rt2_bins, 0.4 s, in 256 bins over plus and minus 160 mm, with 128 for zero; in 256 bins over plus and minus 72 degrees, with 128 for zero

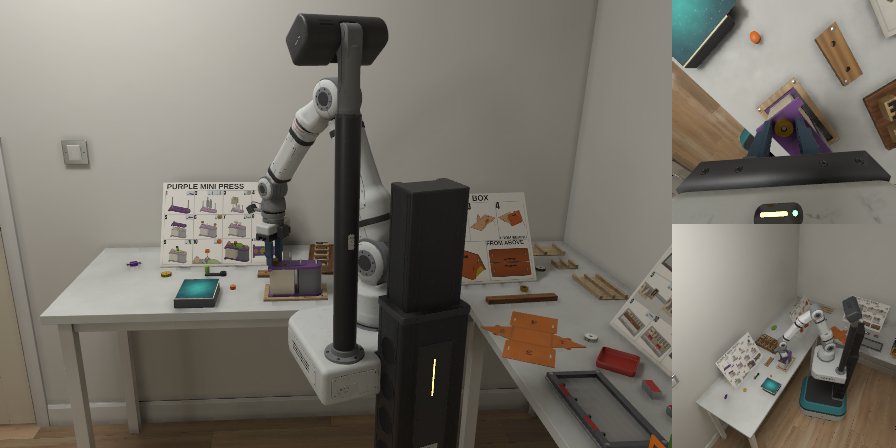R 435 167 114, 0 0 -100, 62 -79 0, 33. Base. Camera -1053 566 711, 88 -36 -30, -37 -93 1

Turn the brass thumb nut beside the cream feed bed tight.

0 128 128 128 128 128 193 178 128 128 128
